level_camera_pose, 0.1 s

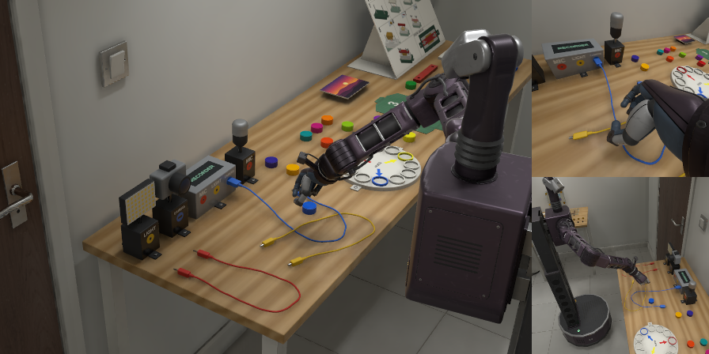R 83 1030 1578, -46 87 -16, -6 14 99, 16, tips 14 19 90, 14 59 92, 6 37 62, -8 33 55, -18 33 50. Base. Camera 1128, 1 52 85, 100 -2 0
R521758645454587484494514599016t500500500i500500500m500500500r500500500l500500500 B500500500

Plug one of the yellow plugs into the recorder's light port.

R520760643456587480476510596016m500500501
